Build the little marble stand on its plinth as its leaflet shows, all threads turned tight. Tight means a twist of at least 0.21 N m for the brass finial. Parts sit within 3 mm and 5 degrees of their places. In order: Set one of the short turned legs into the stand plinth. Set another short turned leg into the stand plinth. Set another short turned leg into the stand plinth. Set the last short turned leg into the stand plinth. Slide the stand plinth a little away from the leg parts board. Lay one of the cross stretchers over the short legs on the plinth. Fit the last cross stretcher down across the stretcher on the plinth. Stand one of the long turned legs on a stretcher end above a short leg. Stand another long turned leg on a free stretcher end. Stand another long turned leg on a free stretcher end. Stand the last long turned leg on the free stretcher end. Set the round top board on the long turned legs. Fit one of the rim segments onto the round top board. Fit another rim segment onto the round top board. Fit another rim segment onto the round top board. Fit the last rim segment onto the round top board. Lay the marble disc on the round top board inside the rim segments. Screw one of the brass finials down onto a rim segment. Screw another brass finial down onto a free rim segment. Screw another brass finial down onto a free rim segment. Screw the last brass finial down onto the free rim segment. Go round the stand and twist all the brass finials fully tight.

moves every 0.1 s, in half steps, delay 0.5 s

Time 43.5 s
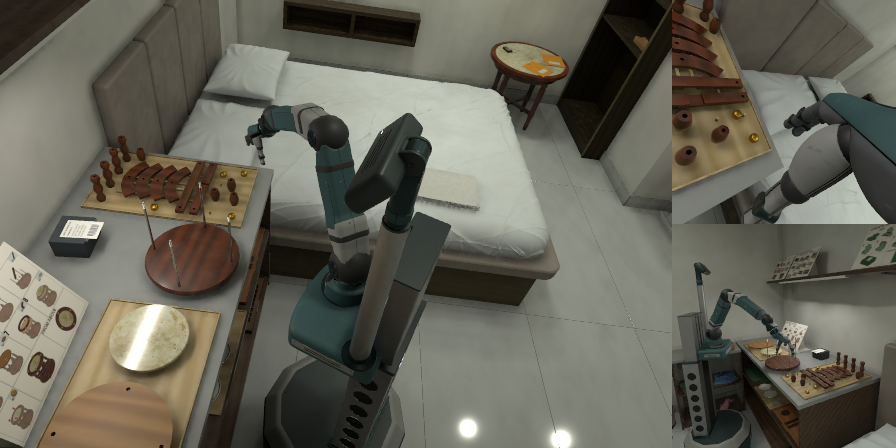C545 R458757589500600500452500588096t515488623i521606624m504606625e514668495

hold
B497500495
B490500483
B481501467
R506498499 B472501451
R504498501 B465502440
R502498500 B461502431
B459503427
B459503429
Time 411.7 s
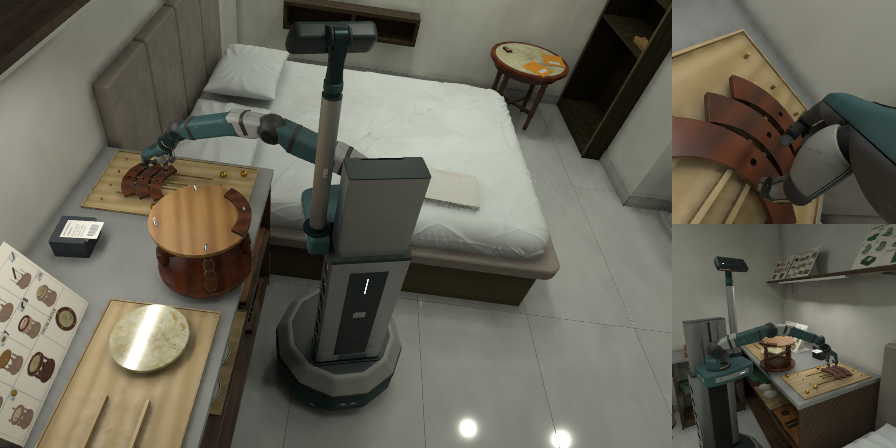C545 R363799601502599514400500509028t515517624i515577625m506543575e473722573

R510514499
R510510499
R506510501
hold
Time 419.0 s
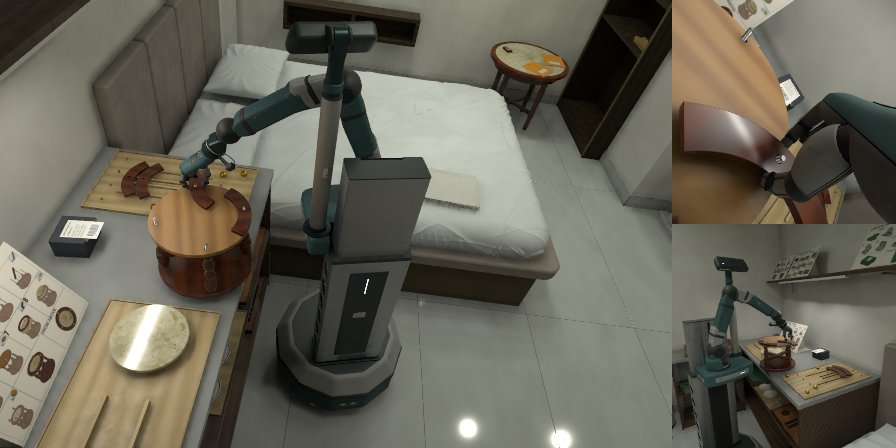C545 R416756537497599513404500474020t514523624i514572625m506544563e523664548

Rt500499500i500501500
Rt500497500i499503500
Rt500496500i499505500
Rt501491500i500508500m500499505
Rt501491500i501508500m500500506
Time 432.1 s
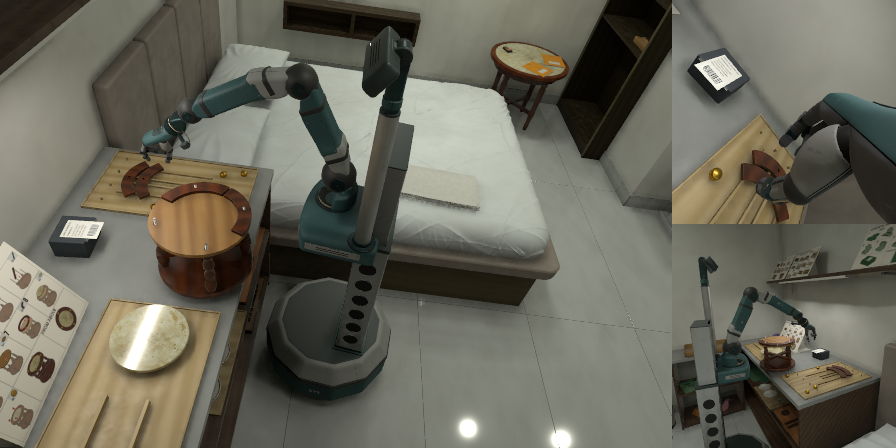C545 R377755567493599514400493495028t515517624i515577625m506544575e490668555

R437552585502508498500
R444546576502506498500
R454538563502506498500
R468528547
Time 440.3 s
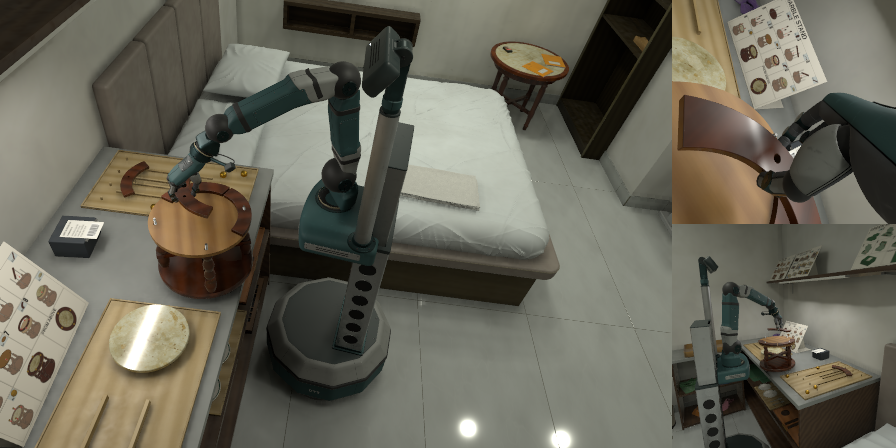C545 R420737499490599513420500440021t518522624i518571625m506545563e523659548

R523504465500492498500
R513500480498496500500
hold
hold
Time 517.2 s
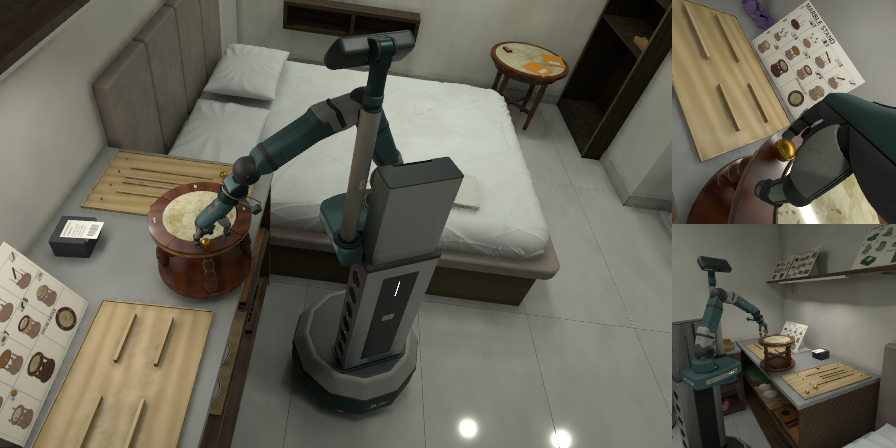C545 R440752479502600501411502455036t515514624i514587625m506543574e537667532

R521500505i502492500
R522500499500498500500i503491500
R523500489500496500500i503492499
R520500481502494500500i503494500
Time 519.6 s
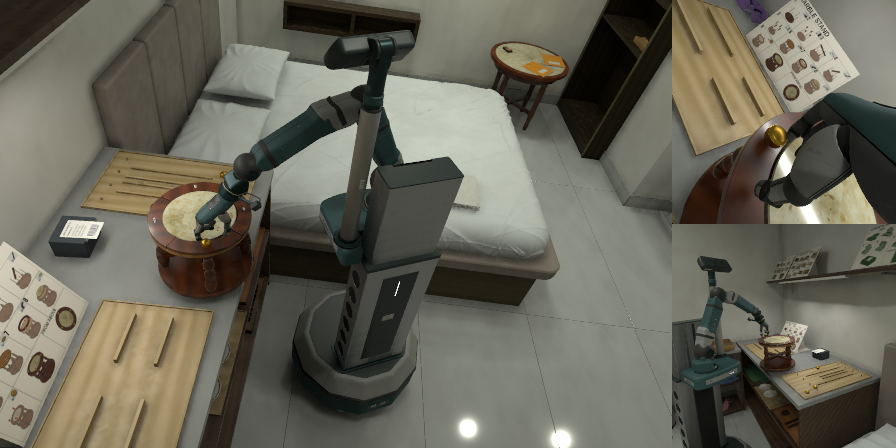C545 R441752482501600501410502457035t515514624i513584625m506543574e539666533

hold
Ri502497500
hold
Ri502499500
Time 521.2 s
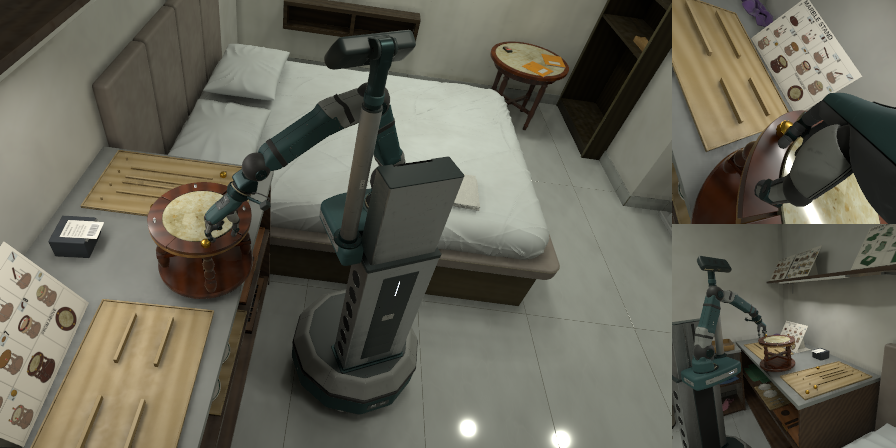C545 R447752480501600500411501454029t515514624i516573625m506543574e542664534

R476502501500502500500i498512500
R477500509
R480498515500504500500i498503500
R486500518500504500500i497499500
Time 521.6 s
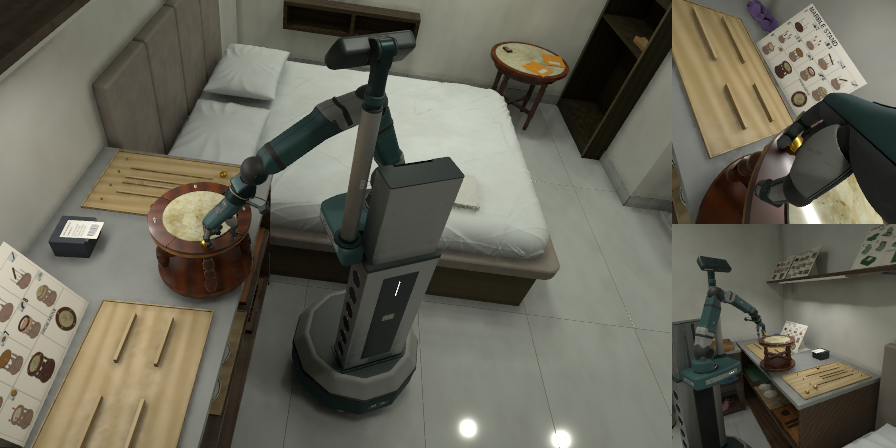C545 R445752476501600501412502452031t515514624i518577626m506543574e540665532

R493500521500504500500i498496500
R499500522500504500500i498495499
R507500521500504500500i499493499
R512500516i500493500
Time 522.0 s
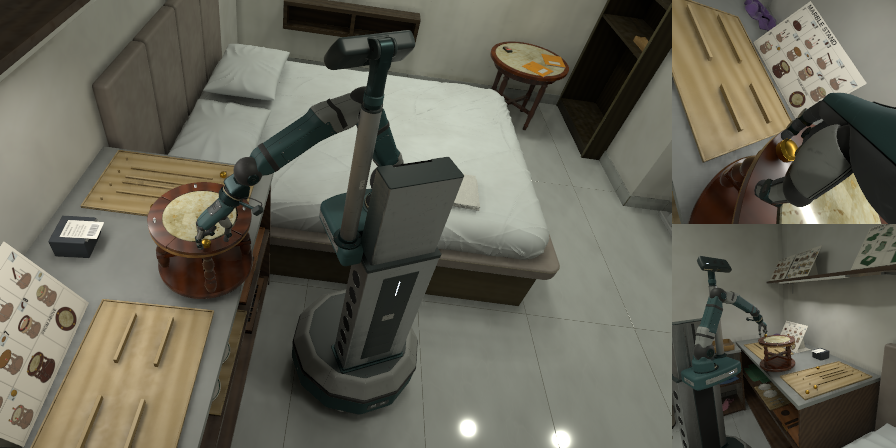C545 R441752477502600501411502454036t515514624i516588626m506543574e537667531

R516498512i501492500
R519500507i502492500
R522500501500498500500i503491500
R523498491500496500500
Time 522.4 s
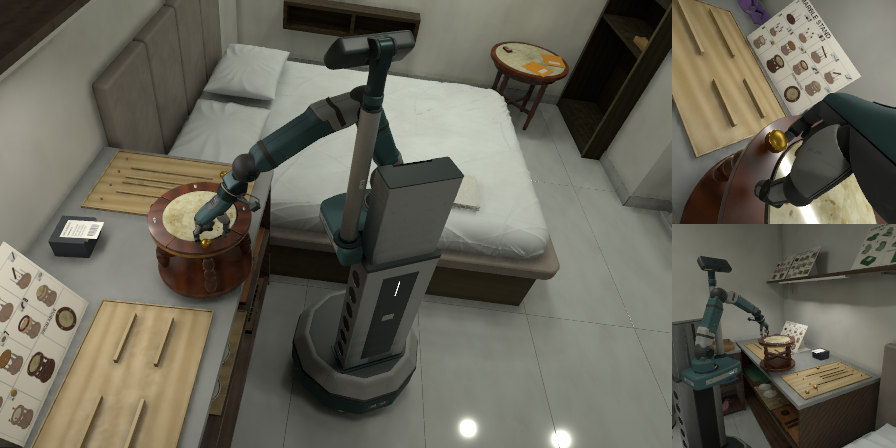C545 R441752481502600501410502456035t515514624i513585625m506543574e538666533

R520498483i503494500
R515500478500494500500
R509502475i502502501
R501502476500496500500i501505501
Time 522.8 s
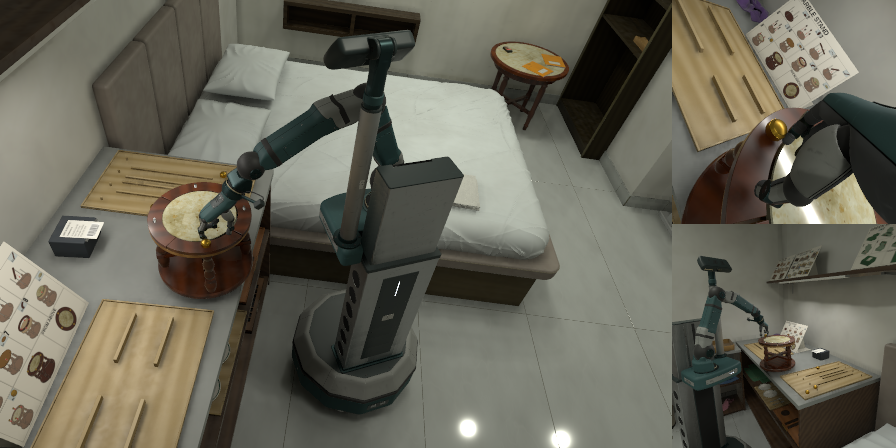C545 R444752483501600501410502456033t515514624i513580625m506543574e541665534

R495502476500496500500i500506501
R489502481i499508501
R484500486i499509501
R479500495i498511501
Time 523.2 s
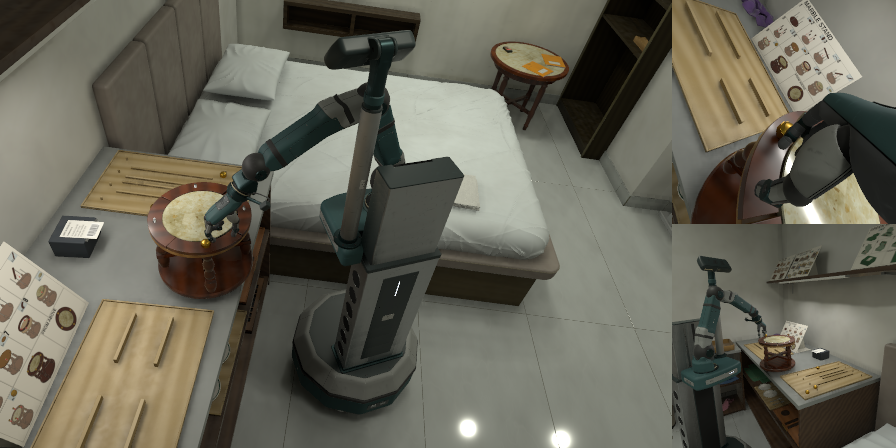C545 R447752480501600501411501454028t515514624i516572625m506543574e542664534

R476500501500502500500i498512500
R477500509500504500500i497510500
R478500517500506500500i497507499
R485500522i497502499
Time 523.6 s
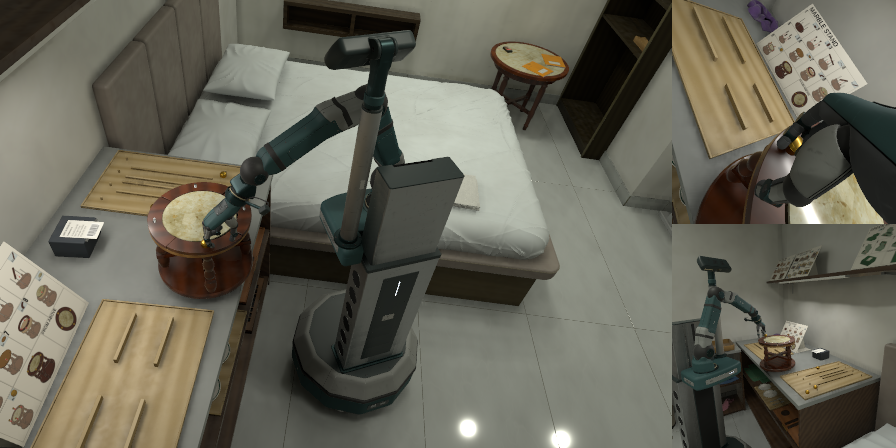C545 R446752476501600501412501452029t515514624i517573625m506543574e540665532

R491500525500506500500i498498499
R499500524i499496500
R505498522500504500500i500494500
R511498519i500493500
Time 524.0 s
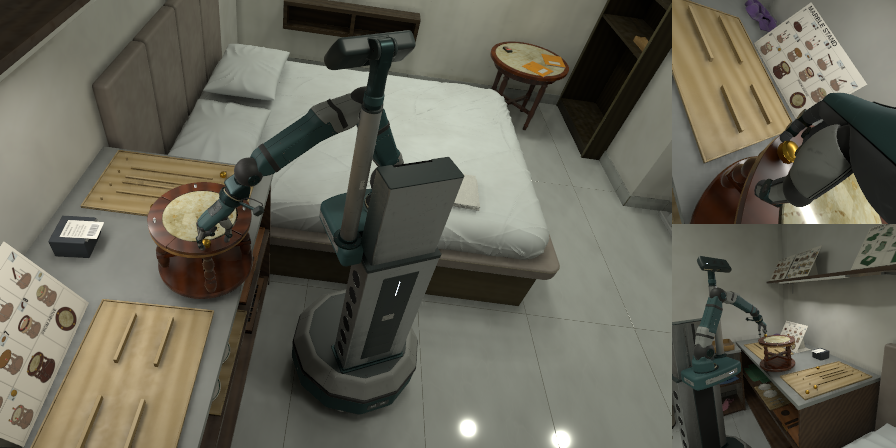C545 R441752476501600501412502453035t515514624i516586626m506543574e537667531

R516498514i501492500
R521500507i501491500
R522500499500498500500i502492500
R521500491500496500500
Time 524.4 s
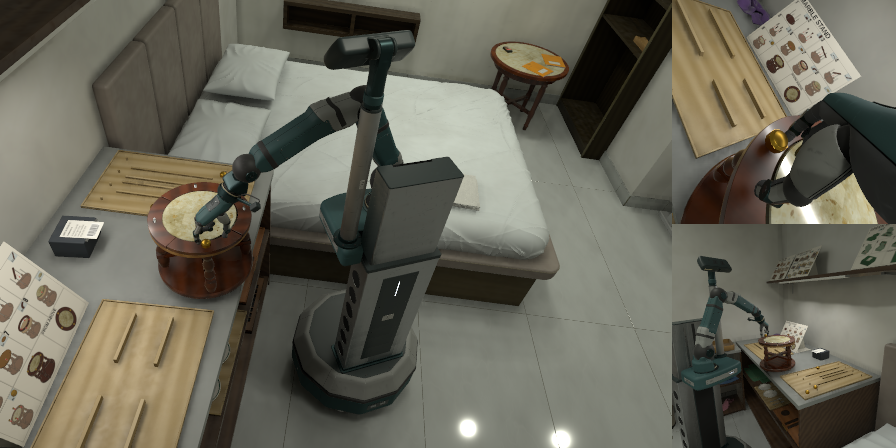C545 R441752481501600500410502457036t515514624i513586625m506543574e538666533

R518500483502494500500i503495501
R515500478
R509500475500494500500i502502501
R502502473i501504501
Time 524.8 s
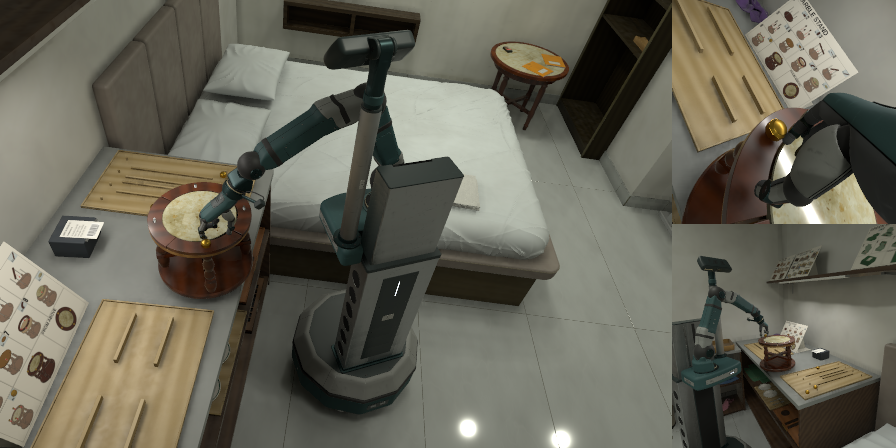C545 R444752483501600500410501457033t515514624i513580625m506543574e541665534

R495502476500496500500i500506500
R489502481i500508500
R484500484i499510500
R479500493i499512501
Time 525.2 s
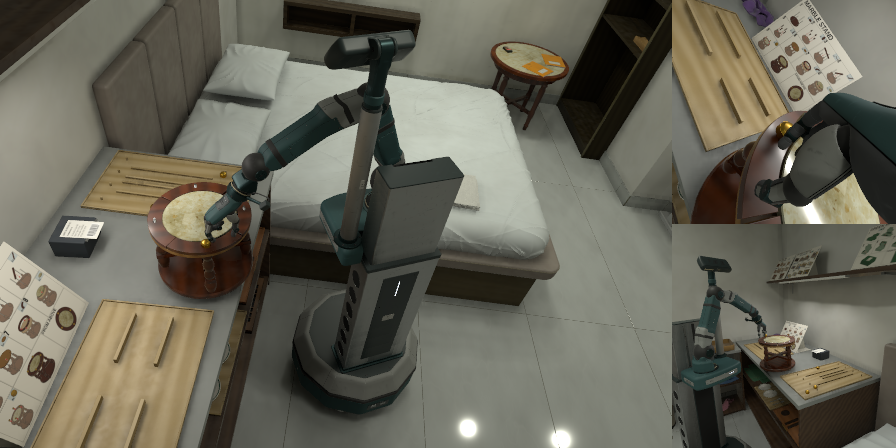C545 R447752480501600501411501454029t515514624i516572625m506543574e542664534

R476500499500502500500i498512500
R477500509500504500500i498511500
R478500517500506500500
R485500522500506500500i497502500
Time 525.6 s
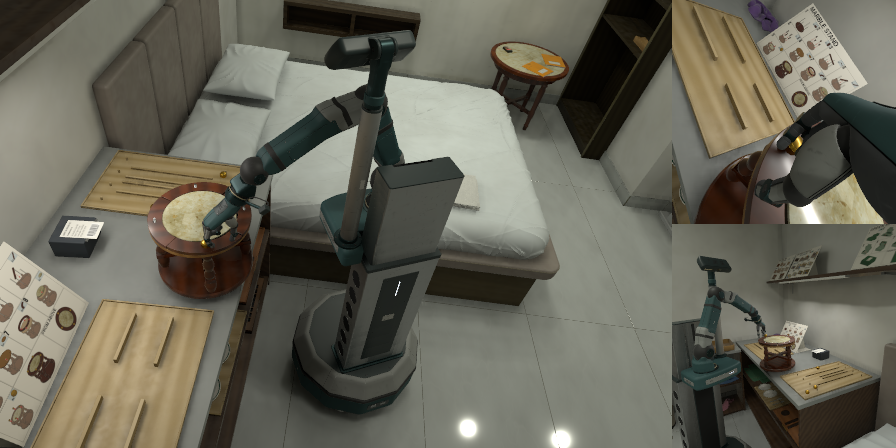C545 R446752476501600501412502452028t515514624i517572625m506543574e540665532

R491500523500506500500i497498500
R499500522i498495500
R505498522500504500500i499494500
R511498523i500493500
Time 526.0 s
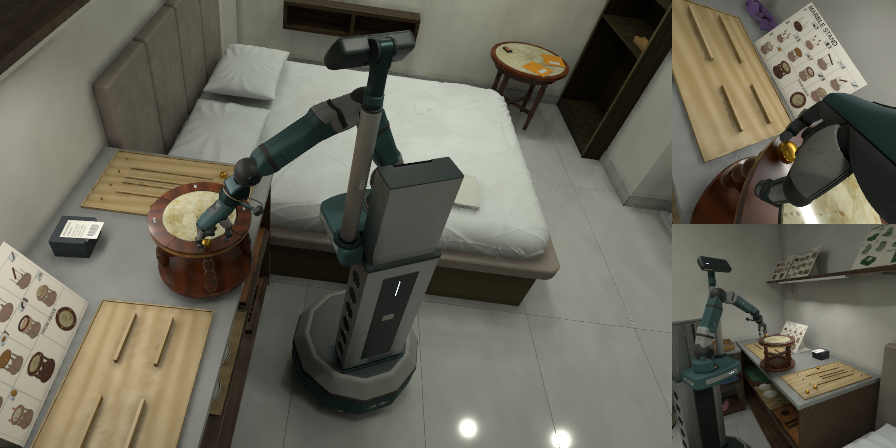C545 R441752477502600501411502454036t515514624i516587625m506543574e537667531

R515498524500502500500i501492500
R514500516
Ri502496500
R500500500500500500500i501500500
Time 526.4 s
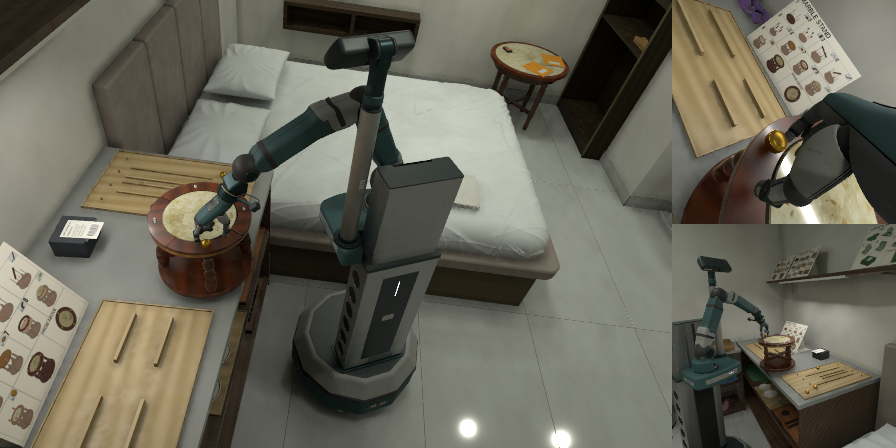C545 R441752481502600501410502456036t515514624i513586625m506543574e538666533

hold
hold
hold
R502500500
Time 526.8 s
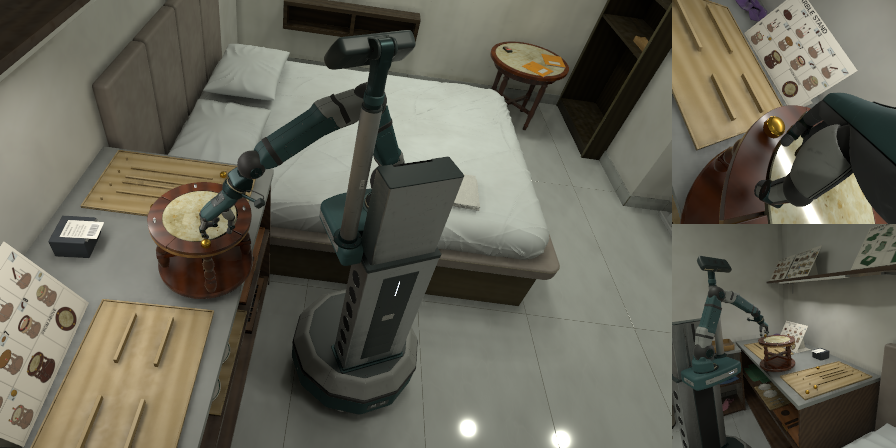C545 R443752484502600501410502457031t515514624i515578625m506543574e540665534

R506500497
R509500495500498500500
R511500494
R511500492500498500500
R511500490500498500500i501501500
R511500490
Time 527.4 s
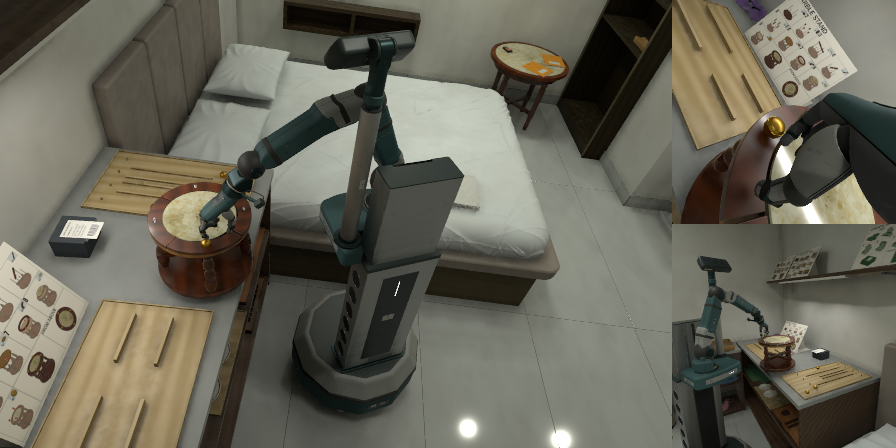C545 R443752484502600501410502457032t515514624i515579625m506543574e540665534

R511502488500496500500i502502501
R510502485i502503501
R508500483500496500500i502504501
R506500483i502505500
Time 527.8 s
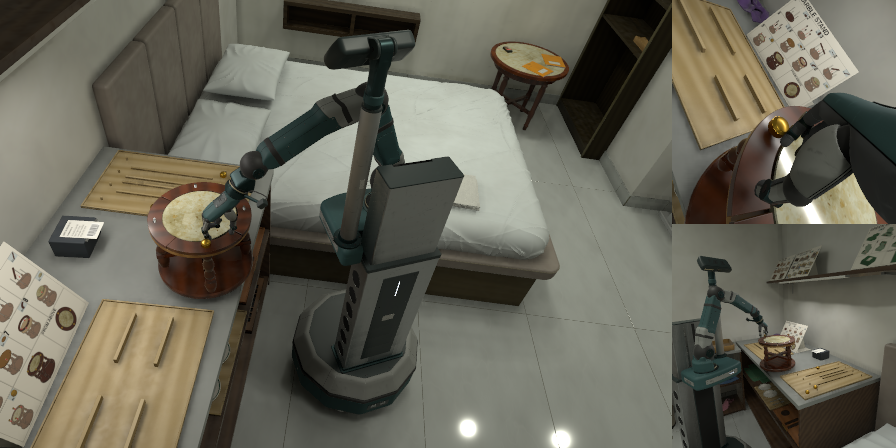C545 R445752483501600500410501456031t515514624i514578625m506543574e542664535

R502500484500496500500i501506500
R498502484i501507500
R496502484i500508500
R494500487500498500500
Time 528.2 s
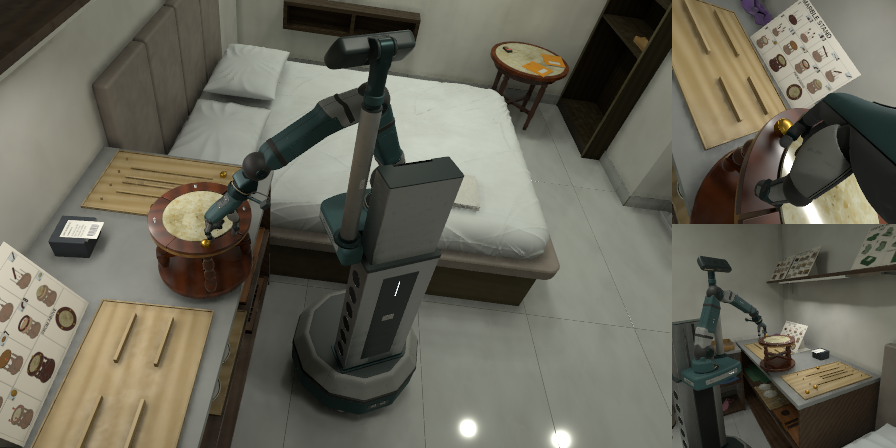C545 R447752482501600500411501455030t515514624i515576625m506543574e543664534

R492500487i499510500
R490500487500498500500i498511500
R488500489i498511500
R487500494i498510500
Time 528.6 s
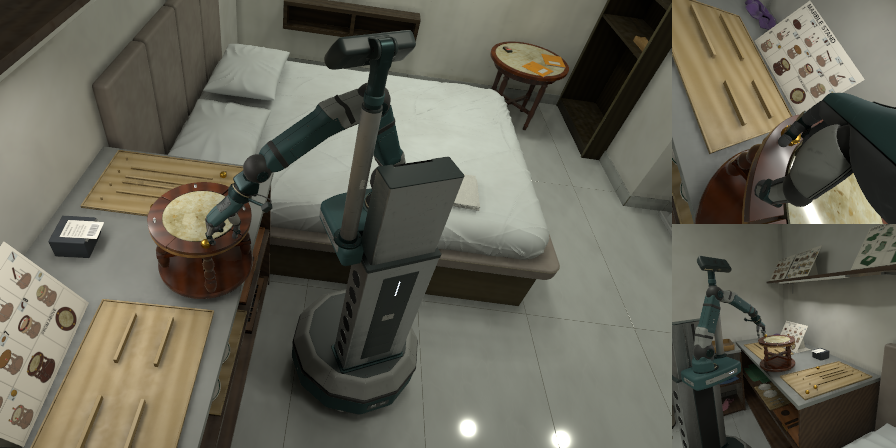C545 R448752479501600501412501453030t515514624i517575625m506543574e542664533

R486500498i497508500
R486500500
R486500502500502500500i498501500
R486500504i498498500
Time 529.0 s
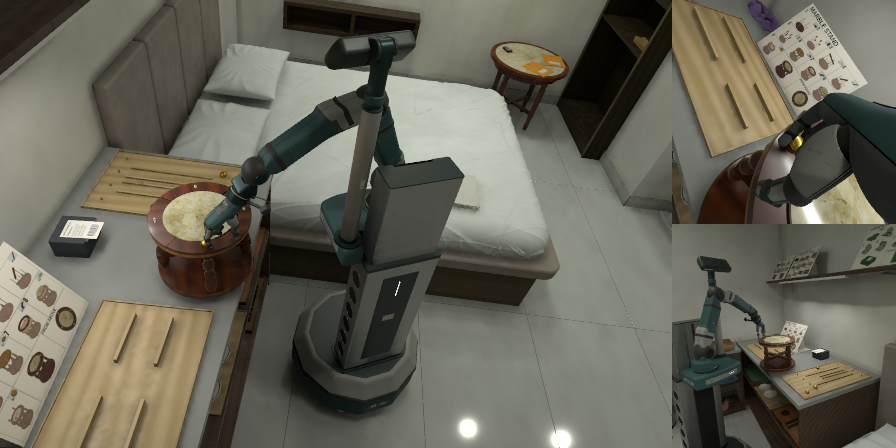C545 R447752476501600501412502452032t515514624i517579625m506543574e540665532

R486500504500502500500i499496500
R489500508500502500500i499495500
R489500510i500494500
R491500511500502500500i500493500
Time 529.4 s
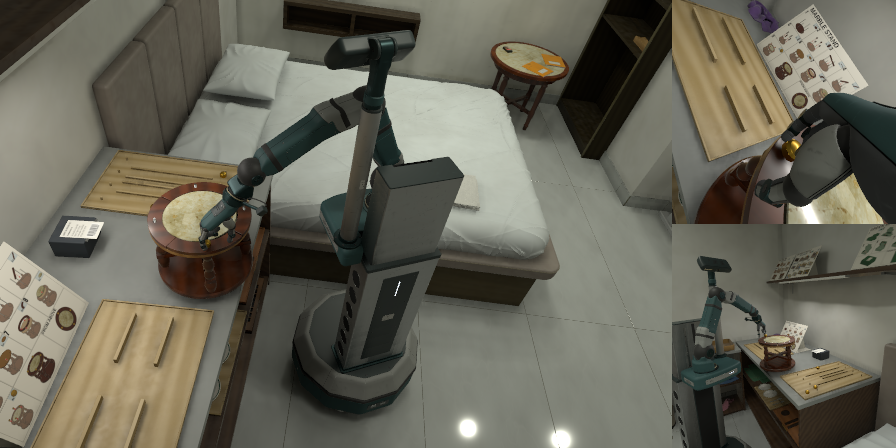C545 R444752475501600501412502452036t515514624i515587625m506543574e539666531

R494500513500504500500i501493500
R494500515i501492500
R496500515
R500500516500502500500i500491499
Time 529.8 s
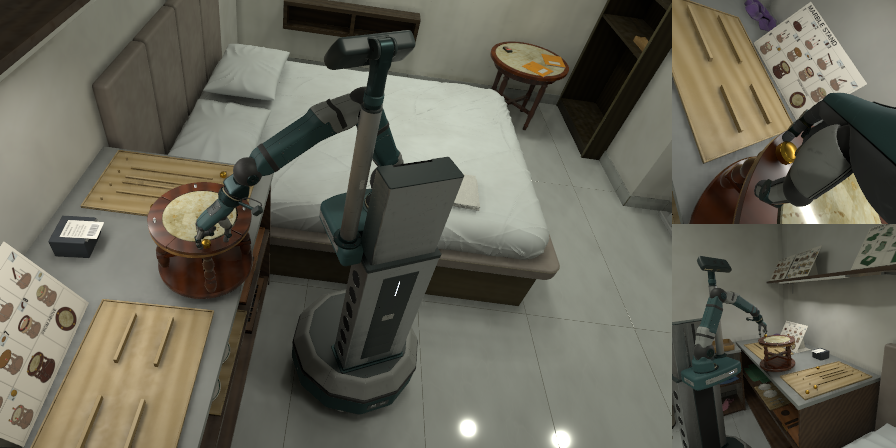C545 R441752476502600501412502453035t515514624i514585625m506543574e537667531

R502500516500504500500i500491499
R504500516i500490499
R508500513i501490499
R510500513i501490500
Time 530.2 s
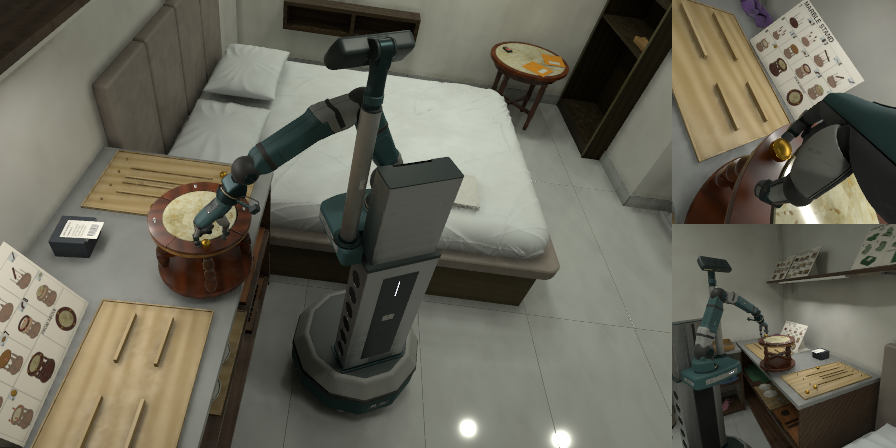C545 R440752478502600501411502454034t515514624i515584626m506543574e537667531

R512498511500502500500i502490500
R513498508
R515500504
R514500502
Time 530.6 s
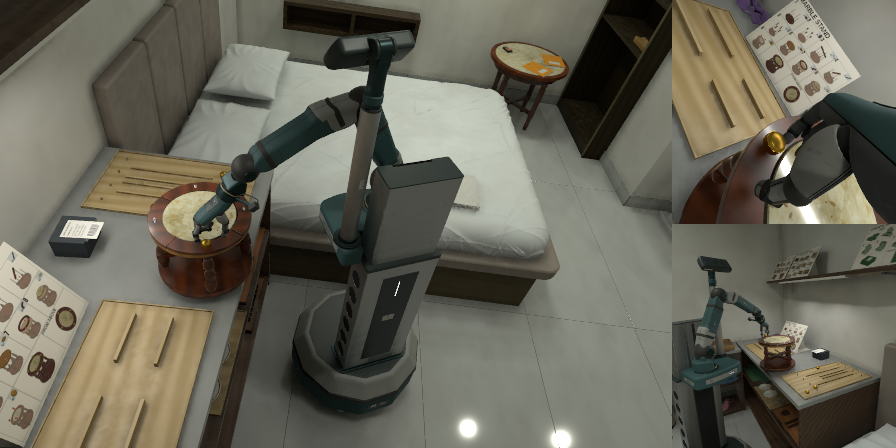C545 R440752481502600501410502456033t515514624i514582625m506543574e537666532

R514498500i502497500
R514500498500498500500i501500500
R514500498i501503500
R512500496500498500500i500504500
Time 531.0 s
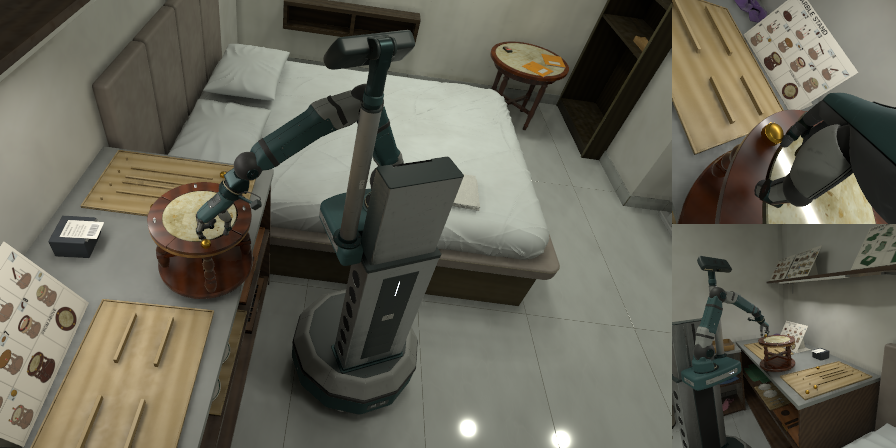C545 R442752483501600500410502457030t515514624i515575625m506543574e539665534

R511500494i500505500
R511500492500498500500i500505500
R509500491500496500500i500506500
R506500487i500506501
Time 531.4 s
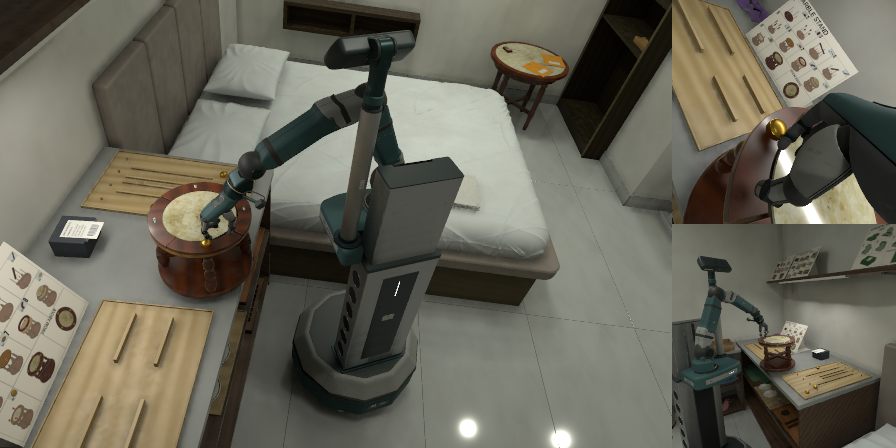C545 R444752483501600500410501457028t515514624i516572625m506543574e541664534

R506500485i499506501
R504500485500496500500i499507501
R500500486i499507500
R498500484i500507500
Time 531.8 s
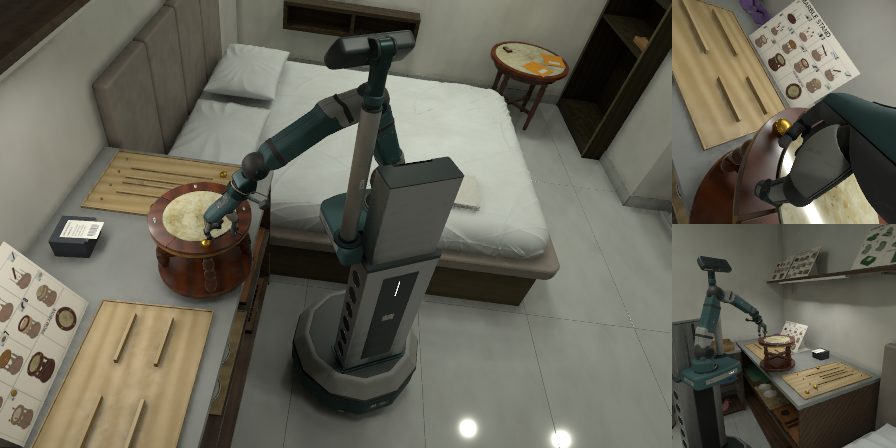C545 R446752482501600500410501455030t515514624i516575625m506543574e542664535

R496502484500498498500i500508500
R492502487i500510500
R490500487500498500500
R488500487i499512500
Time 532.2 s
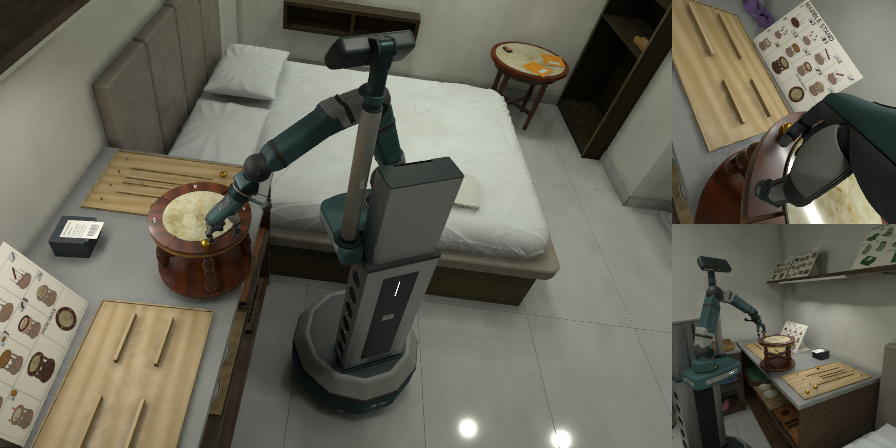C545 R448752480501600501411501453030t515514624i515576625m506543574e543664534

R487500492i498513500
R485500496
R486500498
R486500500i498504500
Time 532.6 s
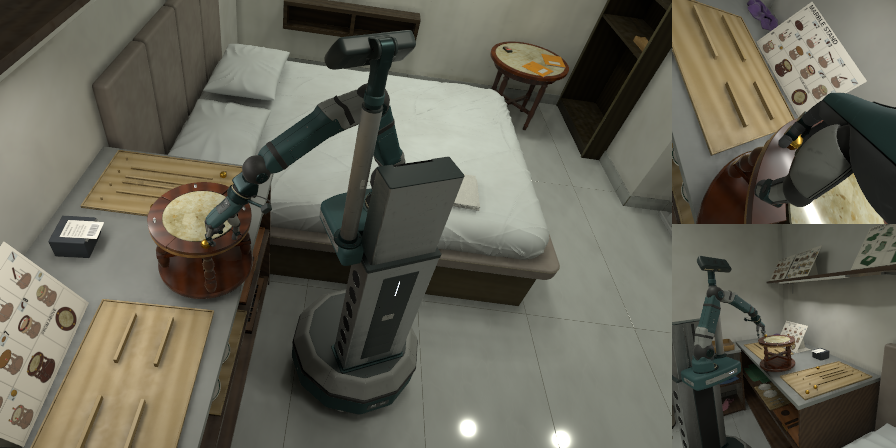C545 R447752478502600501412502453030t515514624i516575625m506543574e541665533

R486500504500502500500i498500500
R486500504i499497500
R489500506500502500500i499495500
R489500508500502500500i500494500
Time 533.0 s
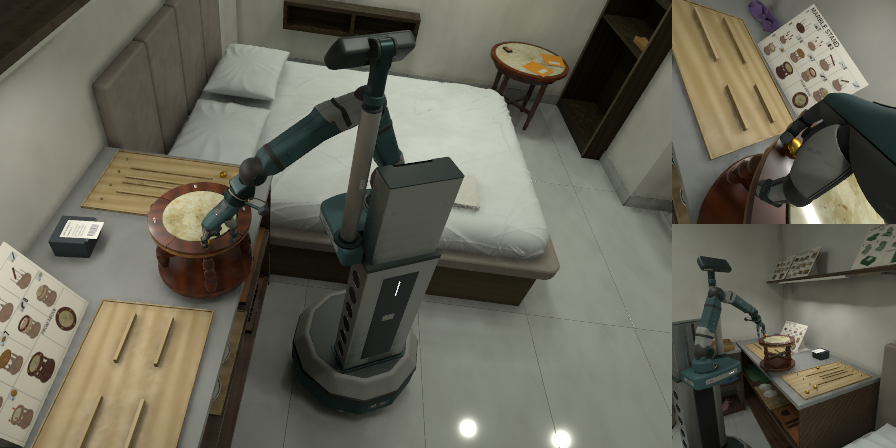C545 R445752475502600501412502452035t515514624i516585625m506543574e539666532

R489500510500502500500i500494500
R491500511500502500500i500493500
R494500513500504500500i500493500
R496500515i500492500
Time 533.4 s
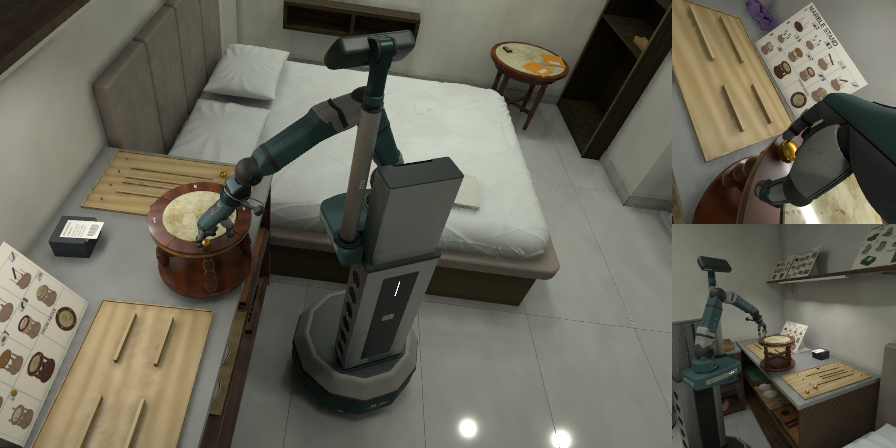C545 R442752476502600501412502453036t515514624i514587625m506543574e537666531

R498500516
R500500516500502500500i501491500
R502500516i501490500
R506500515500502500500i501490500
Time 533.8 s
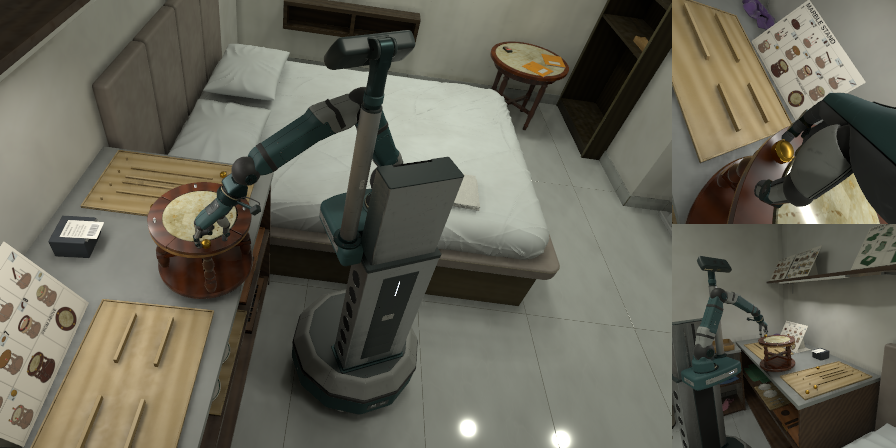C545 R440752477502600501411502454035t515514624i514584625m506543574e537667531

R510500513500502500500i501490500
R512500513i501490499
R512498511i502490499
R513498506
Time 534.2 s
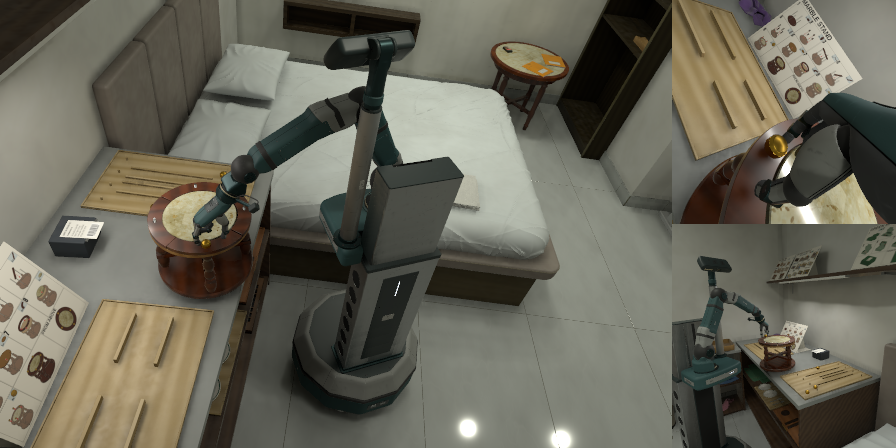C545 R439752479501600501411502455034t515514624i514583625m506543574e537667532

R515500504
R514500502i501499500
R512500500i501502500
R512500498i500505501
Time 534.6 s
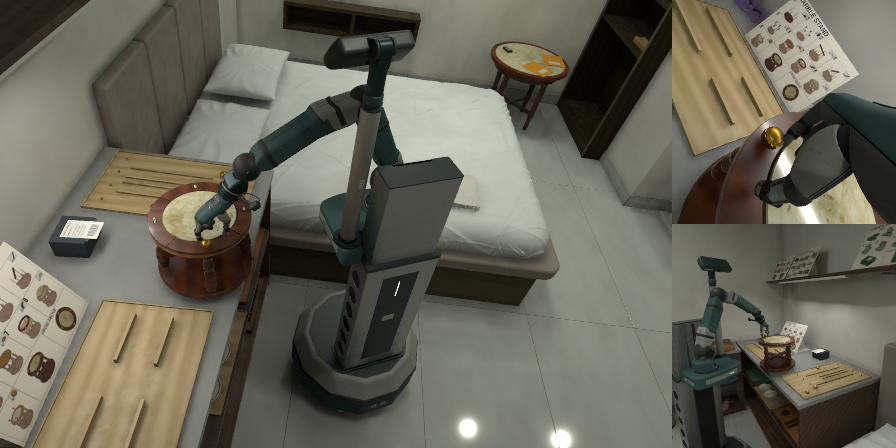C545 R440752482501600501410501457032t515514624i514579625m506543574e538666533

R512500498i500506501
R511500494500498500500i500507501
R511500492i500506500
R511500490500498500500i500506500
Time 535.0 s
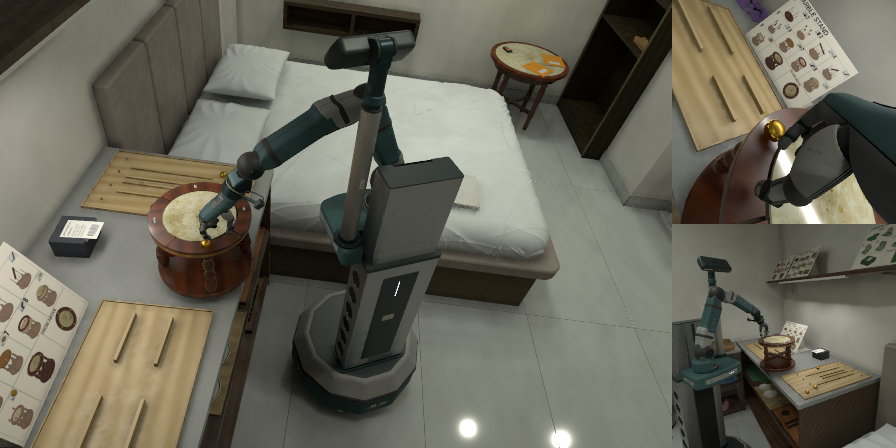C545 R443752483501600501410501456028t515514624i516572625m506543574e540665534

R510500486500496500500
R508500483i501505500
R506500481500496500500i501506500
R502500482
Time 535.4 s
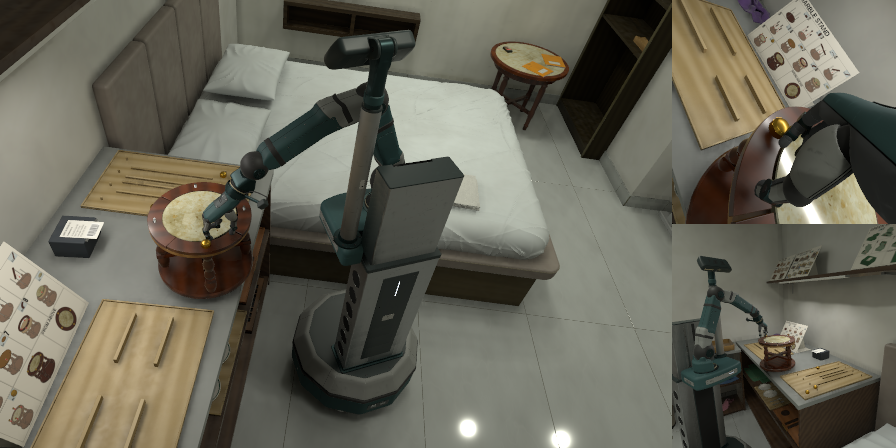C545 R445752483501600501410501456030t515514624i515576626m506543574e542664535

R500500484i500507500
R498500484500498500500i500508500
R496502484i500509500
R492500485500498500500i500510501
